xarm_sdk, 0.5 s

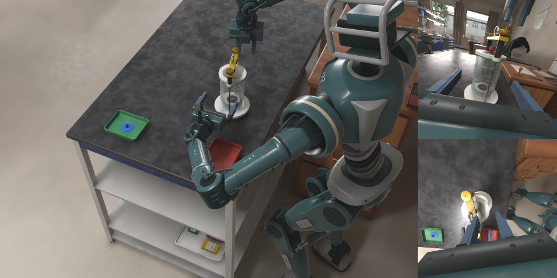R 451 29 300, 7 -11 -99, -82 -57 1, 36. L 455 159 148, 33 -94 0, -94 -33 -1, 110. Base. Camera -423 1081 1415, 47 -46 -76, -72 -69 -3
right.set_servo_cartesian([450.6, 28.9, 299.7, 179.6, -7.5, -54.9])
right.set_gripper_position(281)
left.set_servo_cartesian([455.4, 158.5, 148.1, -77.0, -89.5, -173.4])
left.set_gripper_position(850)
base.move(0.0, 0.0, 0.0)

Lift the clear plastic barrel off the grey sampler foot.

right.set_servo_cartesian([459.1, 100.4, 295.3, 180.0, -0.9, -97.0])
left.set_servo_cartesian([455.3, 158.5, 148.1, -76.1, -89.5, -174.4])
base.move(-0.1, -0.1, 0.0)
